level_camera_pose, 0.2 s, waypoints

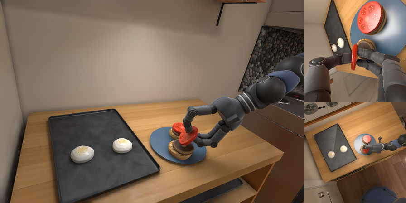R 167 314 479, -71 70 4, 70 71 -3, 8, tips 0 -18 158, 15 13 160, -15 13 160. Base. Camera 1282, 6 41 91, 99 -14 0
R542578370429570504570571497008t500500500i500500500m500500500 B500500500

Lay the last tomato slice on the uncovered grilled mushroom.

R543583370429570504570571497005t500501500i500499499m500499499
